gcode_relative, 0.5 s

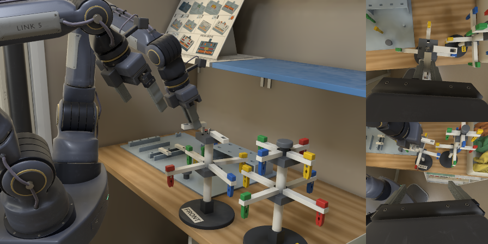R 308 -135 405, 38 41 -83, 73 -68 0, 110. L 428 65 296, 37 18 -91, 46 -89 1, 17. Base. Camera 405 -973 597, -1 96 -28, 100 1 2

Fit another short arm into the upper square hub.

T2 G91 G1 X0.1 Y-0.1 Z-11.4 A0.0 B0.0 C0.0 S9.1
